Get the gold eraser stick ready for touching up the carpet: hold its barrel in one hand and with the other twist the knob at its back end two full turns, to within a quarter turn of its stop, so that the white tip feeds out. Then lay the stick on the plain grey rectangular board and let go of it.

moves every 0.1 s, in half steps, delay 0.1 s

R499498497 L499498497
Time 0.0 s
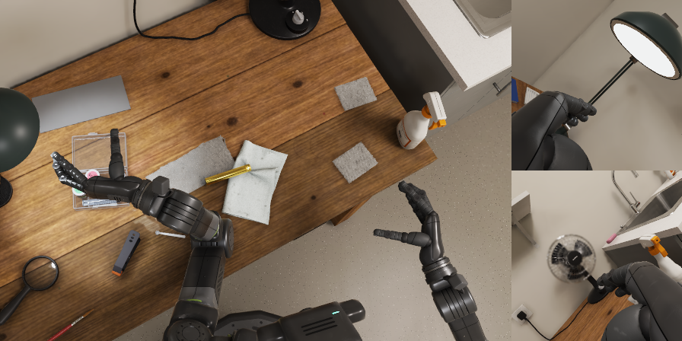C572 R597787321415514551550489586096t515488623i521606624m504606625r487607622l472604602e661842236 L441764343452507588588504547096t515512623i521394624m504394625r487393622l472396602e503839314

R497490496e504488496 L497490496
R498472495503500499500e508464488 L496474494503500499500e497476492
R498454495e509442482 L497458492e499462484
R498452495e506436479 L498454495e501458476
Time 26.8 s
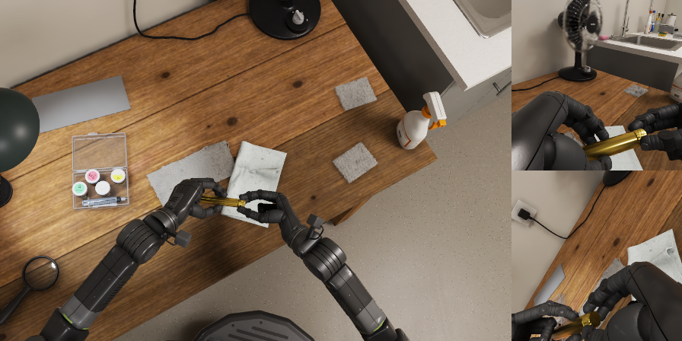C572 R520812328403519516523543587010t514533624i525558626m506559625r491540562l479539556e608832247 L506814331572569510490524403012t515468624i524439625m506442625r490457556l478458550e422808243

R502500501398520516500r499500497l500501498e536416601
R502500501385522518500t503510497r499500497l500501498e535400605
R504500502385522518500t503511497m500495498r500501497l500501498e511416580
R504498500385522518500t503512496i499493497l500501498
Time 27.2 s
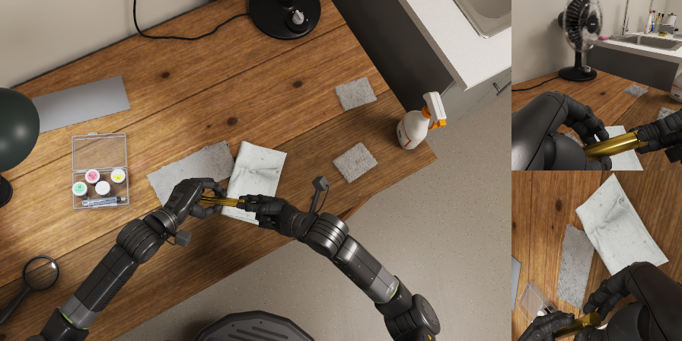C572 R520812329403519517524591534010t514533624i524558626m506559625r490540558l479540553e614817265 L506814331572569510490523403012t515468624i524439625m506442625r490457556l478458550e422808243

R503496499387522519500
R500498496385522520500r500501499l500501499e463470533
R500498496385522520500i498493498e483462534
R501498498386522521500e497454532
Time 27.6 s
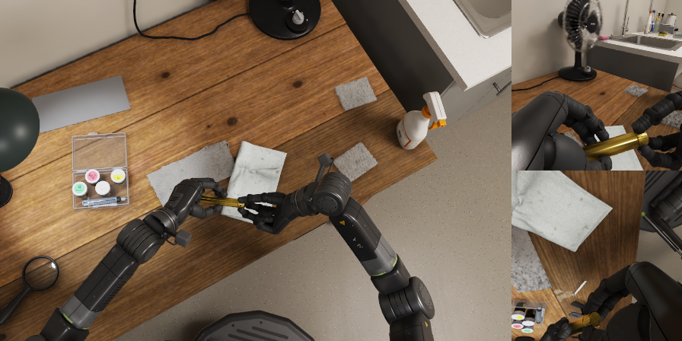C572 R520812329403520517511589456010t514533624i525557625m506559625r490542557l478541551e609808274 L506814331572569510490523403012t515468624i524440625m506443625r490457556l478458550e422808243

R503498499386522521500r499501499e504454527
R503496499386522521500e501464521
R503498499386524521500e498480513
R501496498386524521500e496496503
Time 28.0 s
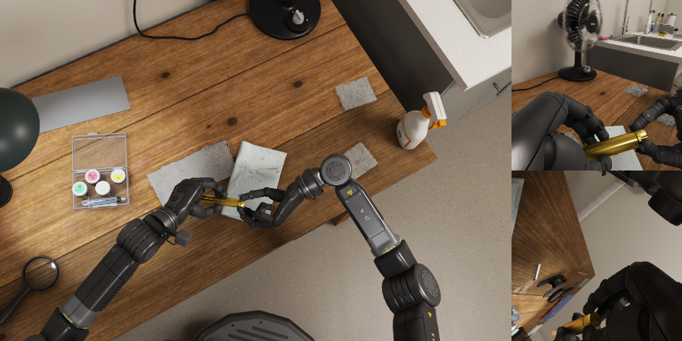C572 R520812329403520516491531405010t514533624i524557626m506559625r490542556l478542551e609800280 L506814331572569510490523403012t515468624i524440625m506442625r490457556l478458550e422808243

R503496499388524522500
R503498499388522522500
R501498498386522521500
R501496498386522521500t504512497m500494498r500501500
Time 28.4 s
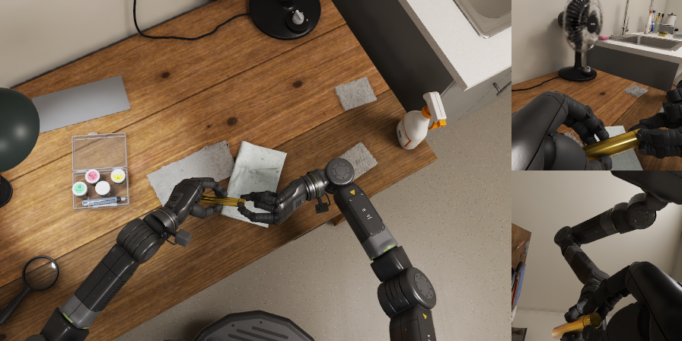C572 R520812329403520516476453415010t514533624i524557626m506559625r490543556l478542551e608803278 L506814331572569510490523403012t515468624i524439625m506442625r490457556l478458550e422808243

R502496496389524520500
R504498497404520517500
R504498497426516514500
R503498499457510510500
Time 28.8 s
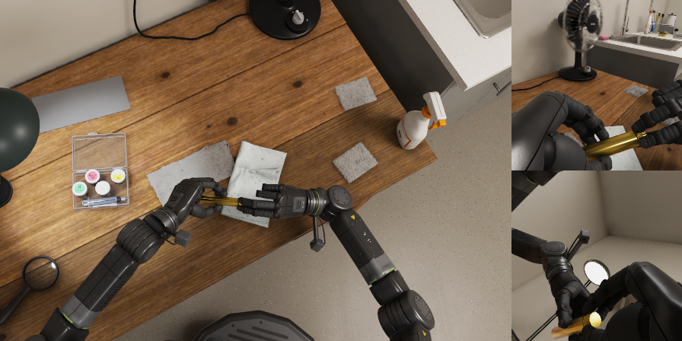C572 R520812329403520516476407471010t515533624i524557626m506559625r490543556l478542551e611816267 L506814331572569510490523403012t515468624i524439625m506443625r490457556l478458550e422808243

Rt503509498i498494498m500497498
Rm500496498
hold
R501498498500500500500
hold
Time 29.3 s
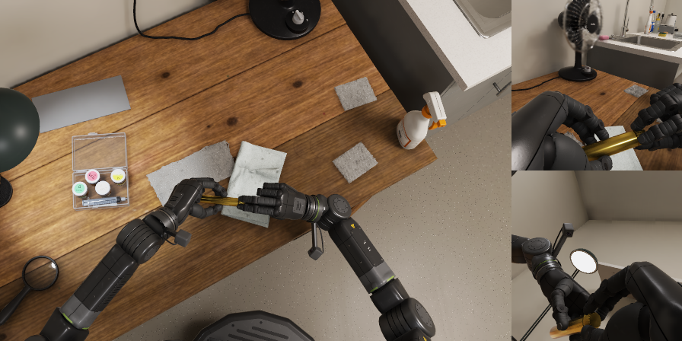C572 R520812329403519517478404484010t516533625i524557626m506559625r490543556l478542551e612820263 L506814331572569510491523403012t515468624i524439625m506443625r490457556l478458550e422808243

hold
Rt501505499i499497499m500498499
Rt499500500i501500500m500499500
Rt500499500i500501500m500501500
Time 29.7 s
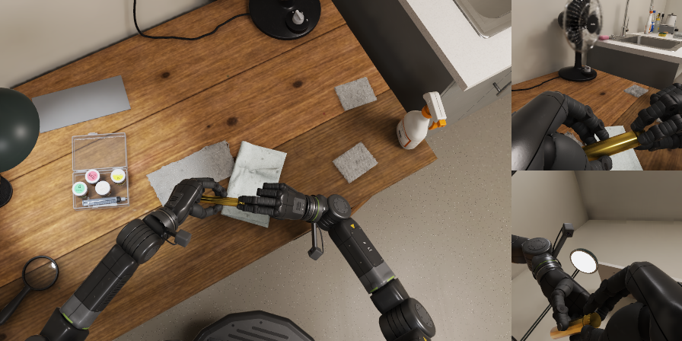C572 R520812329403519517478404484010t516533625i524557626m506559625r490543556l478542551e612820263 L506814331572569510491523403012t515468624i524439625m506443625r490457556l478458550e422808243

Rt500499500i500502500m500502500
Rt500498500i499502500m500503500
Rt500497500i499503500m500503500
Rt500493500i500510500m500508500r500498503l501498502
